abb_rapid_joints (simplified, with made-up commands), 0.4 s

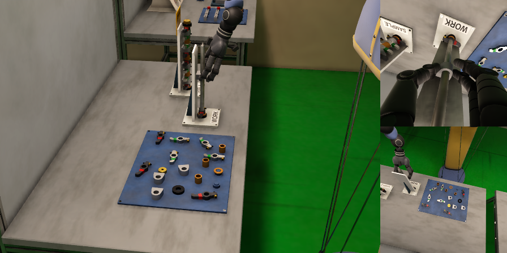R joints 92 74 -126 119 -42 -32 24, 629 -501 207, 39 -6 -92, -13 98 -12, 27, tips 0 -19 178, 15 31 178, -15 30 182. Torso joints 895. Base. Camera 667 1321 1022, 1 -86 -51, -100 -1 0
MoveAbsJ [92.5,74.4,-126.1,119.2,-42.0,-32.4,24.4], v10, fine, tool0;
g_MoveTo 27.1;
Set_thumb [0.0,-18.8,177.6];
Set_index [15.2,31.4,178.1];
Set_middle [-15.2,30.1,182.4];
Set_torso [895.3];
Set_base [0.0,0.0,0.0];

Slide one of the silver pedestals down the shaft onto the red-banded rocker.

MoveAbsJ [83.6,71.0,-126.7,113.7,-30.6,-34.3,19.3], v300, fine, tool0;
g_MoveTo 12.0;
Set_thumb [0.0,-13.1,175.8];
Set_index [15.2,30.6,177.7];
Set_middle [-15.2,21.8,180.7];
